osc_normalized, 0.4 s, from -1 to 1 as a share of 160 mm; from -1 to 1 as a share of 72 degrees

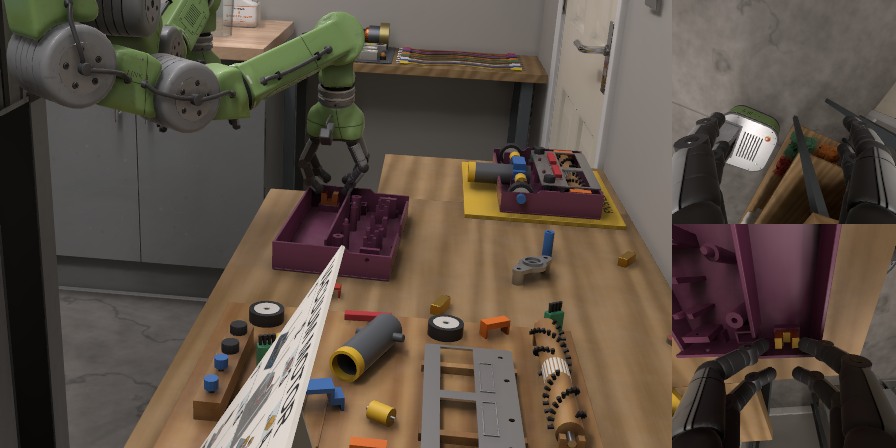R 399 216 50, 0 19 -98, -100 8 1, 32, tips 18 -24 146, 18 24 146, -18 17 144, -18 -17 145. L 91 529 57, 0 0 -100, 92 39 0, 126, tips 18 74 147, 18 -74 147, -18 -74 147, -18 74 147. Base. Camera 518 -1261 524, -7 93 -35, 99 9 4

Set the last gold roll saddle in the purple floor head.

[0.000, 0.000, 0.000, 0.000, 0.000, 0.000, 0.39, 0.000, -0.007, -0.001, 0.000, 0.008, 0.002, 0.000, 0.012, 0.000, 0.000, -0.012, 0.000, 0.000, 0.000, 0.000, 0.000, 0.000, 0.000, -1.00, 0.000, 0.000, 0.000, 0.000, 0.000, 0.000, 0.000, 0.000, 0.000, 0.000, 0.000, 0.000, 0.000, 0.000, 0.000]
